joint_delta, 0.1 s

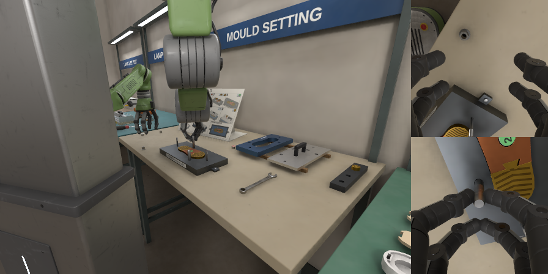R joints -23 -4 45 68 127 139 20, 479 -30 71, 1 1 -100, -63 78 0, 7, tips 19 -11 146, 18 11 146, -18 6 146, -18 -5 146. L joints 0 -10 50 75 115 154 -65, 480 200 100, 0 -1 -100, 100 2 0, 70, tips 18 43 147, 18 -43 147, -18 -43 147, -18 43 147. Torso joints 759. Base. Camera -314 -347 325, 91 29 -29, 29 -96 -3

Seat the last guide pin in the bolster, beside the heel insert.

R500498496503504495503502t500500500i500501500m500500499r500500499 L500500501500499501499499t500500500i500499500m500500500r500499500 B500500500
